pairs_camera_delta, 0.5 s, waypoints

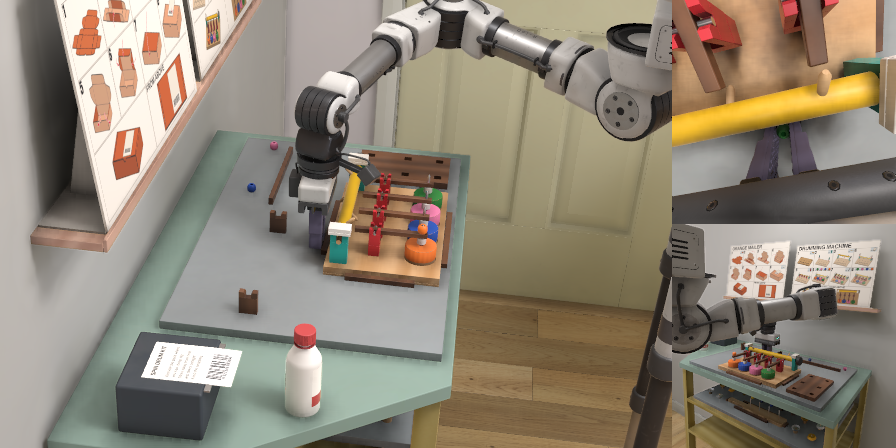R -31 21 1809, -4 86 50, -13 49 -86, 14. Base. Camera 953, 4 -86 -50

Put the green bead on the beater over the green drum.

position x=+5 y=-36 z=-18 grip=-4
